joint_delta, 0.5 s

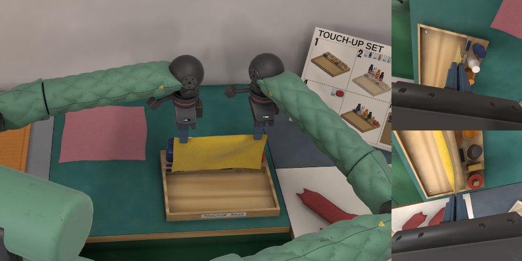R joints 83 75 -73 105 -90 100 121, 701 -545 992, 0 0 -100, 100 0 0, 2. L joints 91 -6 -83 79 -91 97 -6, 699 -346 992, 0 0 -100, 100 -1 0, 2. Torso joints 582. Base. Camera -585 -182 2127, 75 -11 -65, -11 -99 5

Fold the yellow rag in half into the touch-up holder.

R454539493548462408507501 L487507460550442463540502 B500500500
